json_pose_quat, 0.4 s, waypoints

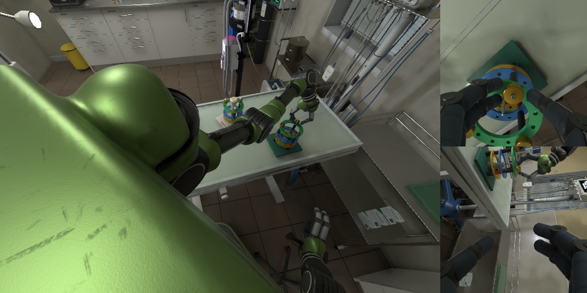R 408 -72 197, 90 40 -17, 16 7 99, 49, tips 0 -34 145, 12 33 146, -12 33 146. L 774 261 169, -1 0 -100, 38 -93 -1, 29, tips 0 25 145, 12 -21 147, -12 -21 146. Base. Head 52 57. Camera 77 56 812, 34 43 -84, 79 -62 0
{"right": {"position": [0.408, -0.072, 0.197], "rotation": [0.348, 0.417, 0.641, 0.542], "gripper": 0.049, "thumb": [0.000, -0.034, 0.145], "index": [0.012, 0.033, 0.146], "middle": [-0.012, 0.033, 0.146]}, "left": {"position": [0.774, 0.261, 0.169], "rotation": [0.003, -0.981, -0.191, 0.002], "gripper": 0.029, "thumb": [0.000, 0.025, 0.145], "index": [0.012, -0.021, 0.147], "middle": [-0.012, -0.021, 0.146]}, "base": [0.000, 0.000, 0.000], "head": [0.907, 0.987]}

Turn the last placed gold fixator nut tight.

{"left": {"position": [0.773, 0.261, 0.169], "rotation": [0.004, -0.788, -0.615, -0.001], "gripper": 0.022, "thumb": [0.000, 0.021, 0.145], "index": [0.012, -0.018, 0.147], "middle": [-0.012, -0.019, 0.146]}}
